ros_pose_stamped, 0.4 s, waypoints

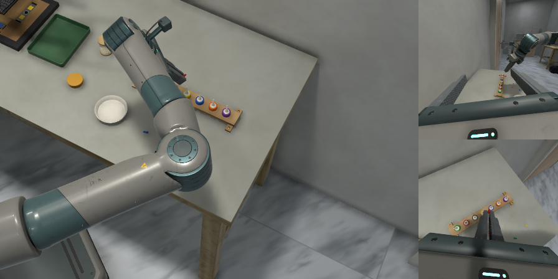R 650 43 147, 51 -4 -86, -10 -100 -1, 6. L 479 386 303, 75 -65 -14, -64 -76 13, 128. Camera 276 -714 1324, 26 41 -87, 88 -48 4
right_pose: {position: {x: 0.6503, y: 0.0432, z: 0.1472}, orientation: {x: 0.963, y: -0.047, z: 0.265, w: 0.008}}
right_gripper: {position: 0.0058}
left_pose: {position: {x: 0.4786, y: 0.3862, z: 0.3025}, orientation: {x: 0.723, y: -0.218, z: 0.599, w: 0.268}}
left_gripper: {position: 0.1280}

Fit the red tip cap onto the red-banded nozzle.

right_pose: {position: {x: 0.6258, y: 0.1144, z: 0.1302}, orientation: {x: 0.871, y: -0.040, z: 0.490, w: 0.020}}
right_gripper: {position: 0.0051}
left_pose: {position: {x: 0.4787, y: 0.3861, z: 0.3025}, orientation: {x: 0.722, y: -0.218, z: 0.599, w: 0.267}}
